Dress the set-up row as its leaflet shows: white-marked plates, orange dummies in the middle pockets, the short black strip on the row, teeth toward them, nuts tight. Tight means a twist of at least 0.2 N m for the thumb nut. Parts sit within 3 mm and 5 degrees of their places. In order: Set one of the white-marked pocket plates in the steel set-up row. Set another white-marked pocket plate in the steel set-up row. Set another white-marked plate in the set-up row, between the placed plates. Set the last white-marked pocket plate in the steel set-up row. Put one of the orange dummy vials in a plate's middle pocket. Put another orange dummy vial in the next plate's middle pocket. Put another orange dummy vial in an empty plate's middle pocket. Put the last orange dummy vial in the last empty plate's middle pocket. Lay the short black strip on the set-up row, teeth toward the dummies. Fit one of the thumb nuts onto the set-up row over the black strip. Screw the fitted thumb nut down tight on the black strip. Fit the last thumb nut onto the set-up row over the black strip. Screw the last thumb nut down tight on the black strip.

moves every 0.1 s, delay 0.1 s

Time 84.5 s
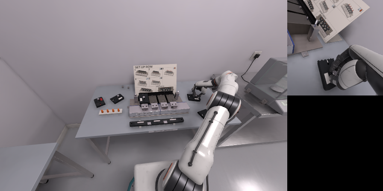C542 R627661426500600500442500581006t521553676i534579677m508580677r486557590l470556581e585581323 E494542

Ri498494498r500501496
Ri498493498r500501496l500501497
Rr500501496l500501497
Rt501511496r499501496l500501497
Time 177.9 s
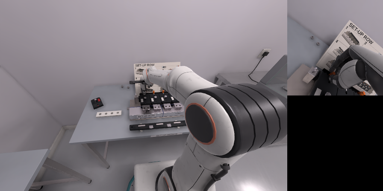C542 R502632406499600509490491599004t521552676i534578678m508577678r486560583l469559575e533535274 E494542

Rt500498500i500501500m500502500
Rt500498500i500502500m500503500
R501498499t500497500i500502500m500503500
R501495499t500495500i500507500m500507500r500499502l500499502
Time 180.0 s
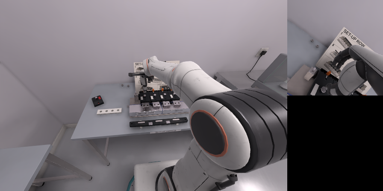C542 R502620406499600508490492599068t521521676i534610678m509611678r486557593l470556584e534535269 E494542

B446501500
B452500500
B464500500
B478500500
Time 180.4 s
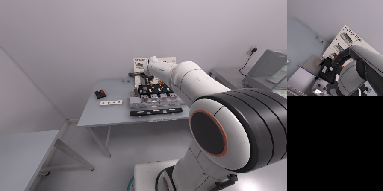C542 R502619406499600509490491599068t521521676i534610678m509611678r486557593l470556584e534535271 E494542

hold
hold
hold
hold
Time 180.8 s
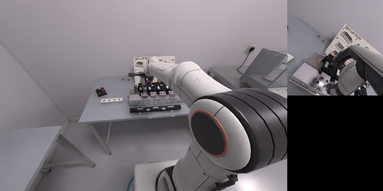C542 R502619406499600509490491599068t521521676i534610678m509611678r486557593l470556584e534535270 E494542

hold
hold
R505499494501500500500
R510499488503500501500
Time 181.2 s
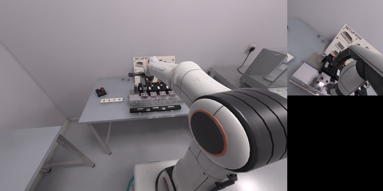C542 R502619406499600509490491599068t521521676i534610678m509611678r486557593l470556584e534535270 E494542

R517499479504500501500
R522502472504500501500
R527508468
R528515466499500500500
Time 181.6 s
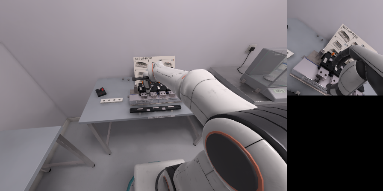C542 R508620398498599514490485598068t521521676i534610678m509611678r486557593l470556584e537534259 E494542

R526525470495500499500
R523533475492500498500
R519535480491500498500
R515531484492500499500
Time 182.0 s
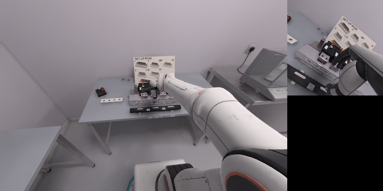C542 R519630385498599510490490599068t521521676i534610678m509611678r486557593l470556584e537535249 E494542

R511523489494500499500
R507514493496500499500
R503507496
R501502498499500499500
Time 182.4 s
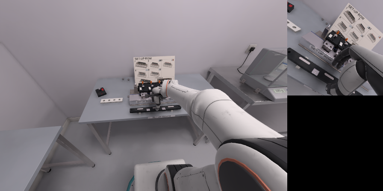C542 R524641379499600501490499599068t521521676i534610678m509611678r486557593l470556584e536535252 E494542

hold
hold
hold
hold
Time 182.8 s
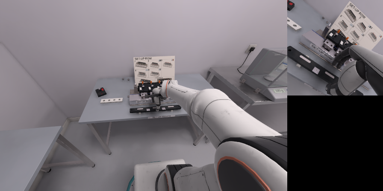C542 R524641379500600500490500599068t521521676i534610678m509611678r486557593l470556584e536535252 E494542

hold
R500500501
hold
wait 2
R501508499t500505500i500495500m500495500
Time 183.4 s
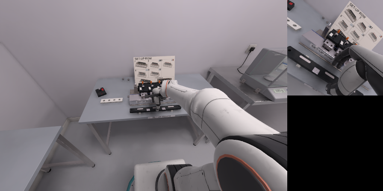C542 R524642379500600500490500599068t521521676i534610678m509611678r486557593l470556584e536535252 E494542

R501517499
R501521500t500505500i500494500
R501517500t500504500i500494500m500496500
R501512500t500504500i500494500m500496500
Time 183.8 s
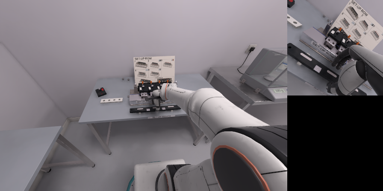C542 R524647379500600500490500599058t521526677i534605678m508606678r486557593l470556584e536535255 E494542

R500508499t500504500i500494500m500496500
Rt500504500i500494500m500496500
Rt500504500i500494500m500496500
R501500500t500504500i500494500m501496500
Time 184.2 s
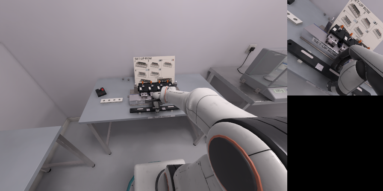C542 R524651379500600500490500599048t521530677i534598678m508601678r486557593l470556584e536534258 E494542

Rt500504500i499499499m501496500
Rt500504500m500496500
Rt500504500m500496500
Rt500505500i500501500m499500500
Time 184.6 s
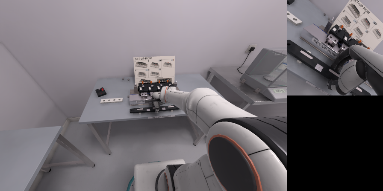C542 R525652379500600500490500599040t521535677i534596678m509597678r486557593l470556584e536534258 E494542

Rt500505500m500501500
Rt500501500m500499500
Rt501511497i500495499m500493498r500500498l500500498
Rt502522494i499490498m500488496r500500496l501500496
R500499500t503530490i498486496m499484494r500500496l501501496
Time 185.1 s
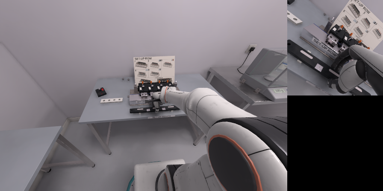C542 R525652379500600500490500599036t522539677i533596678m509596678r486557593l470556584e536534258 E494542

R500495499500501500500i498488497r500500496l501501496
R500489499t502529491i498487497m499482494r500501496l501501496
R500478500t502527491m499482493r500501496
R501468501t501527491i499485496r500501496l500501497
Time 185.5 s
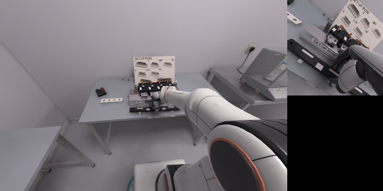C542 R524650379500600500491500600032t523542676i533595678m509596679r486557587l470557579e536535256 E494542

R501458500r500501496l500501497
R500454500
R500453500r500501497l500501497
R500457500
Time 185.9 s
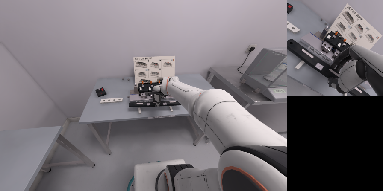C542 R524634379500600501491499600032t523542676i533595678m509596679r486558583l470558575e537535249 E494542

R501465500t500527492r499502498l500501498
R501477500
R500488500
R500494500t500527491r500502499
